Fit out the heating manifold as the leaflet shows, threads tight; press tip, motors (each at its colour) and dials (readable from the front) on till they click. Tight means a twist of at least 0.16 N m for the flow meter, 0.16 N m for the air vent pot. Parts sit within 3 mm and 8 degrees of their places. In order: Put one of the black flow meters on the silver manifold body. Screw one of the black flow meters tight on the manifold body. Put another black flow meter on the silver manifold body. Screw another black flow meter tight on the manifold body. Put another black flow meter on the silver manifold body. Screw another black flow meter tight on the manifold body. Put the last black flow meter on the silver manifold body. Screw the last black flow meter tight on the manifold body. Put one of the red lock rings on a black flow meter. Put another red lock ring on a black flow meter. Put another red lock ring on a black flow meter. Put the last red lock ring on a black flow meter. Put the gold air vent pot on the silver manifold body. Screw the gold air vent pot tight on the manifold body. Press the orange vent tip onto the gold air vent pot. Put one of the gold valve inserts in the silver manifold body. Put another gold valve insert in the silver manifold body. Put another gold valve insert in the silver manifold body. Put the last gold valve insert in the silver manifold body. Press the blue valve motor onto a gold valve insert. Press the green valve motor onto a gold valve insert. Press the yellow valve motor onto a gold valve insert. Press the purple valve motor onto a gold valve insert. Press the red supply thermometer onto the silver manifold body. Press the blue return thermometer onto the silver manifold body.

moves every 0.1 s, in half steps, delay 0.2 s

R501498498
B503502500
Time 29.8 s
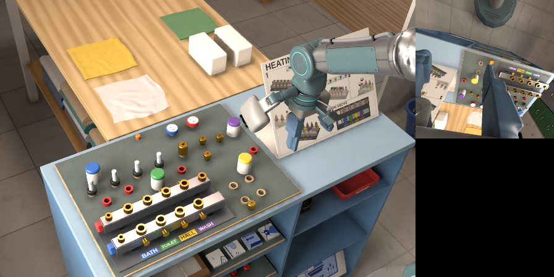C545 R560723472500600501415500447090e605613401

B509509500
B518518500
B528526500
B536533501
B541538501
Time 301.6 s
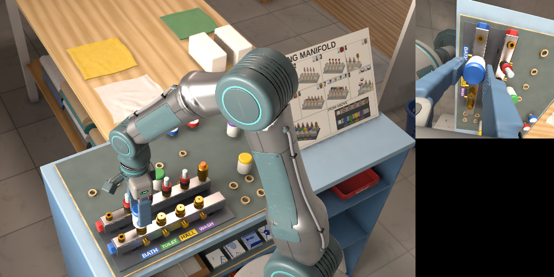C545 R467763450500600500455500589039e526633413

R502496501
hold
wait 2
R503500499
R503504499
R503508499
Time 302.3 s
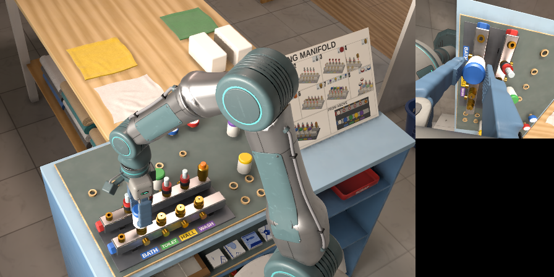C545 R468763450500600500455500589039e526633413

R503508499
R503508499
R503508499
R503508499
R503508499
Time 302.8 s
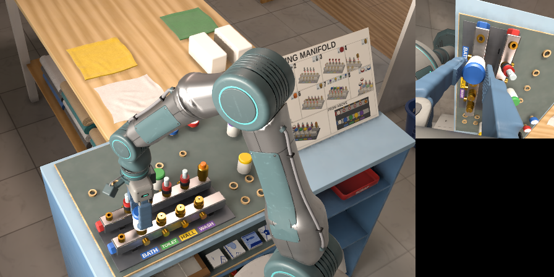C545 R468766450500600500455500589039e524634415

R503508499
R503508499
R503508499
R503508499
R503506499
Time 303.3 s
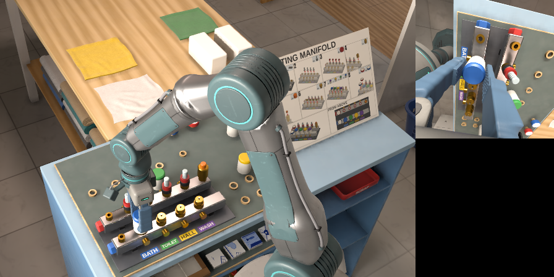C545 R467769450500600500455500589039e522635416

R503506499
R503508499
R503508499
R503506499
hold
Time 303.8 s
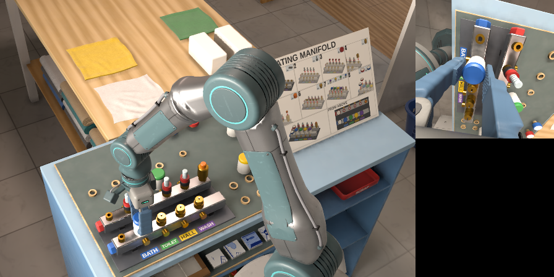C545 R467772450500600500455500589039e521636417

hold
R502500501
R502498501
hold
hold
R503496499
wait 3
R503498499500500500514
R503498499500500500508
hold
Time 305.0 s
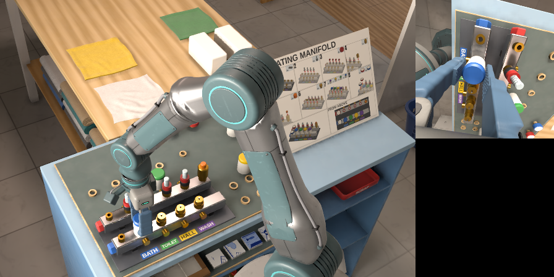C545 R467772450500600500455500589039e521636417

R503498499
hold
hold
R501496503
R500492504
R500472504
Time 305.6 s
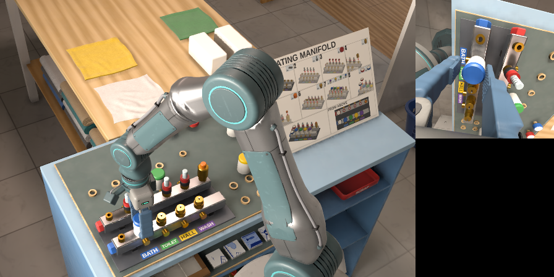C545 R467772450500600500455500589047e521636417

R502450501
R503436499
R504438506500494500503
R504460529500474500500
R506484555500450500500
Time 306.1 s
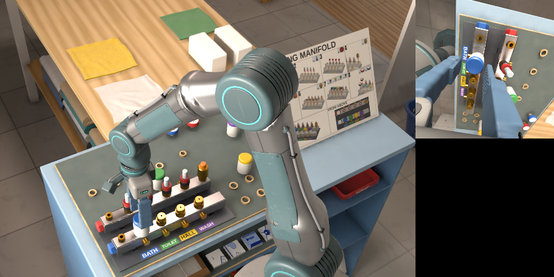C545 R467760451500600500454500589047e528632413

R509498585500424500500
R511498610500402500500
R513500619500392500500
R513508616501394502500
R511530598501410502500
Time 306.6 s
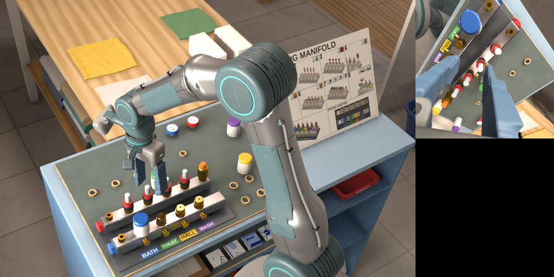C545 R469758475501600500406501533050e525636424

R509552575500432502500
R506562542502460500500
R504556515502484500500
R502532500
R502510498502500500500
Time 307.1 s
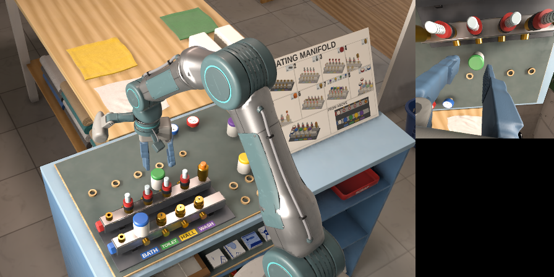C545 R471771492500600499402500480050e519645438

hold
hold
R500498498
hold
hold
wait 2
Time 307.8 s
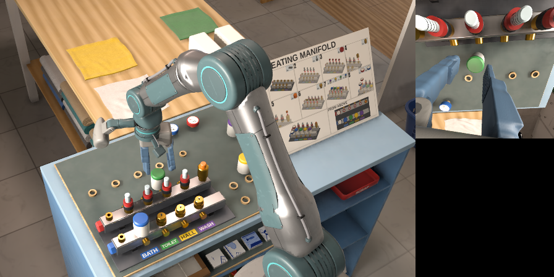C545 R471773492500600500402500480050e518646439

R500498498
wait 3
R502508498
R500518498
R500534498
R500542498
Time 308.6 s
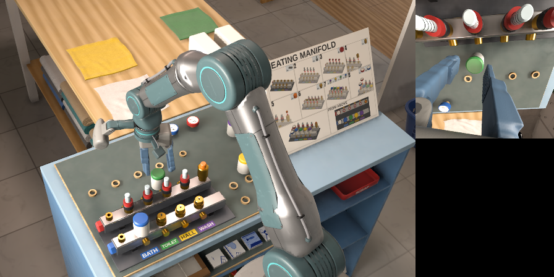C545 R471774492500600500402500480050e518646439

R505536497
R506522499
R506510499
hold
hold
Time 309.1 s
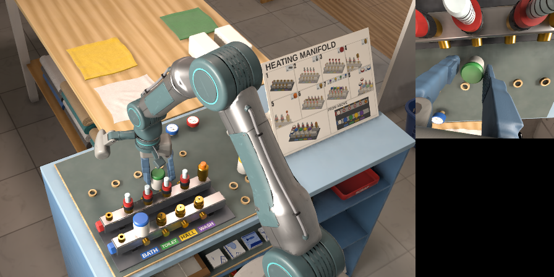C545 R471783492500600500402500480050e515650443

R502498498502500500485
hold
hold
hold
hold
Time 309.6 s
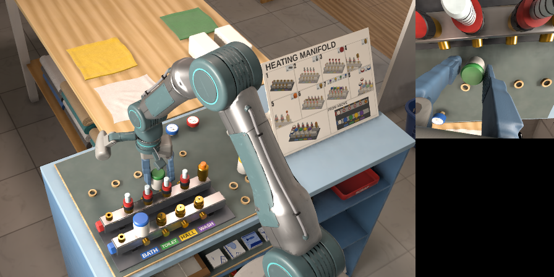C545 R471784492500600501402500480039e515650443

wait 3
R502476500
R502454500
R502426498
R501406494498502500500
R504396480498508500500
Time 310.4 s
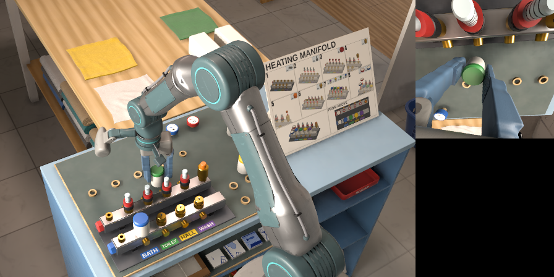C545 R471777492500600501402500480038e518646439

R507400463500518500500
R511414433500530500500
R516436407498542500500
R518468393498550500500
R519498391498550498500
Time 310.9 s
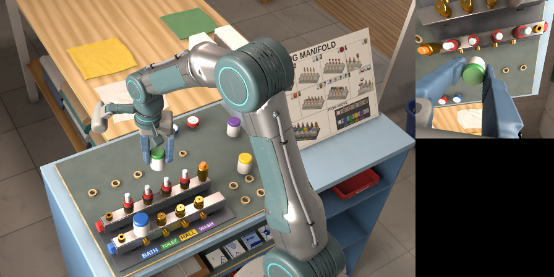C545 R472754484500600501400500493038e527636426

R518530405500544498500
R515552423500536500500
R510556451498524501500
R505544474
R504524490498504501500
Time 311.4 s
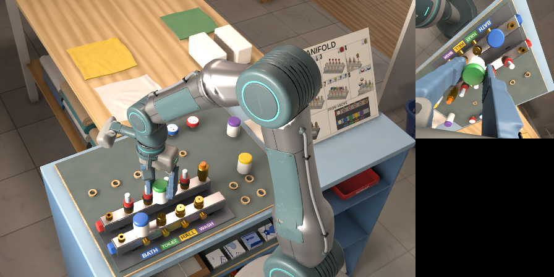C545 R477757458500600501406500535038e534631413

R503506497500502500500
R504498498
hold
hold
R502500499
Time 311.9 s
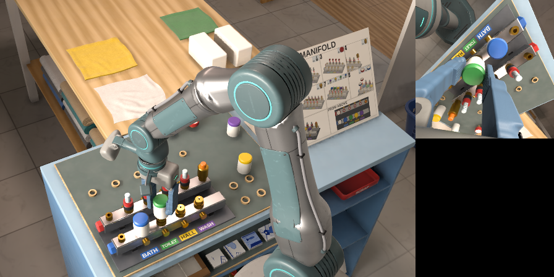C545 R477763455500600500408500540038e531632414

R501504497
R500506496
R501508497
R501508497
R502508499
R502508499
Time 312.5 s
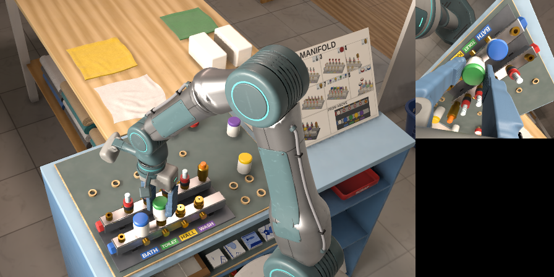C545 R477765455500600500408500540038e530632415

R502508499
R502508499
R504508498
R504508498
R502508499
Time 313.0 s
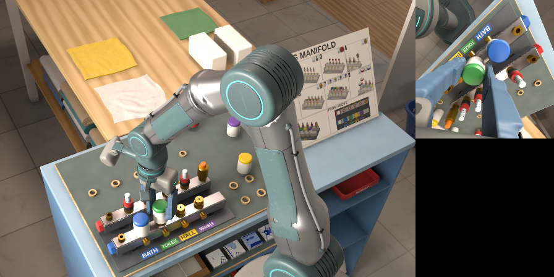C545 R477768455500600500408500540038e527633416

R502508499
R502508499
R502506499
R504508498
R504506498
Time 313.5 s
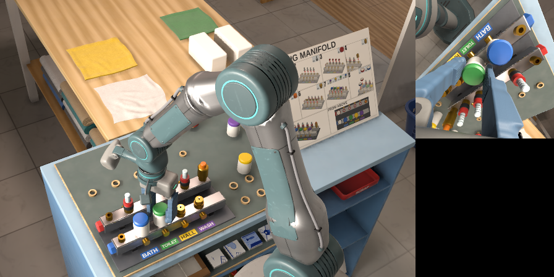C545 R477771455500600500408500540038e526634418

hold
hold
R500496500
R500494500
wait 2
R500496500
R500498500500500500515
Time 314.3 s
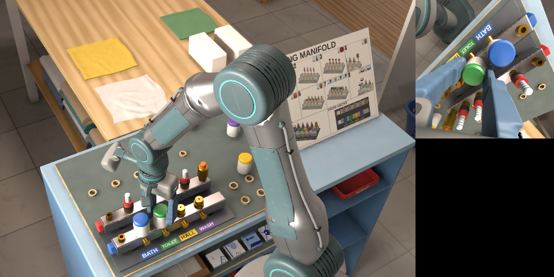C545 R477772454500600500408500540038e525634418

R500498500500500500509
hold
R504496498
hold
hold
hold
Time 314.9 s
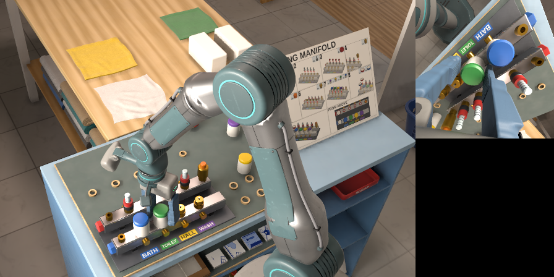C545 R477772455500600500408500540047e525635418

R500496500
R496490502
R498474501
R502458499
R502444499
R503440503500500500505
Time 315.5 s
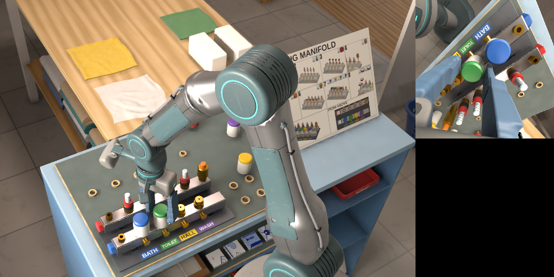C545 R476768455500600500408500540047e528633416

R515460513
R530484528
R551498552500500500497
R570498570
R580498578
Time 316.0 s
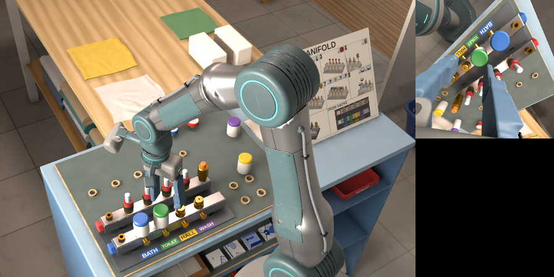C545 R482759461500600500408500540052e534631415

R584498581500500500500
R583498584
R583498584
R582498582
R582498582
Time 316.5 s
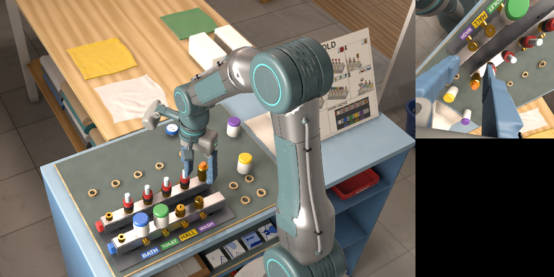C545 R504759484499600499408500540049e541632423

R582502582
R580510582
R577532580
R571552571
R554556553
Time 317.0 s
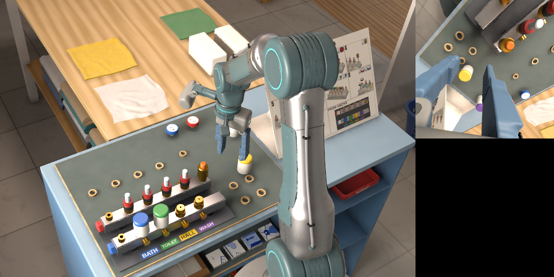C545 R525763506499600499408500540049e546636437

R533546531
R515526513
R503508503
hold
hold
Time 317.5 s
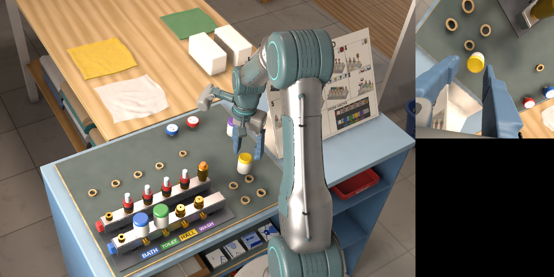C545 R534773515500600499408500540049e548642448

hold
hold
R497498497
hold
R498498496
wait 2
